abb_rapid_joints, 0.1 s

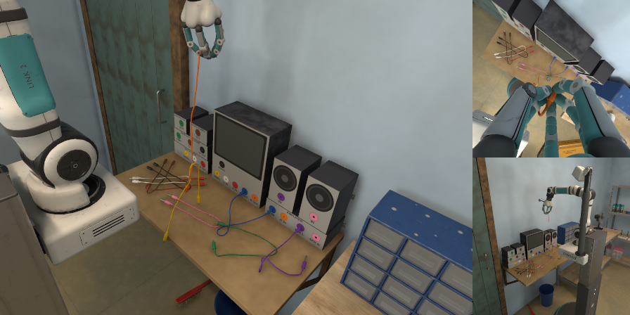R joints -4 -12 104 0 70 112, 506 29 619, 31 1 -95, -29 -95 -11, 7, tips 0 -11 146, 18 -5 145, 6 10 145, -7 9 145, -11 -3 145. Torso joints 894. Base. Camera -96 -623 853, 63 55 -55, 69 -72 7
MoveAbsJ [-3.8,-12.2,104.2,-0.3,70.0,112.0], vmax, fine, tool0;
g_MoveTo 6.9;
Set_thumb [0.0,-11.2,146.3];
Set_index [17.8,-5.2,145.0];
Set_middle [6.1,9.9,145.2];
Set_ring [-6.7,9.4,145.1];
Set_little [-11.2,-3.4,144.9];
Set_torso [893.5];
Set_base [0.0,0.0,0.0];

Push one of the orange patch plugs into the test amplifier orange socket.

MoveAbsJ [-3.8,-12.2,104.2,-0.3,70.1,112.0], vmax, fine, tool0;
g_MoveTo 16.5;
Set_thumb [-3.0,11.7,130.1];
Set_index [3.8,-0.1,137.0];
Set_middle [-8.8,-17.9,119.5];
Set_ring [5.4,-16.2,123.4];
Set_little [9.8,9.5,128.9];
Set_base [0.2,0.0,0.0];
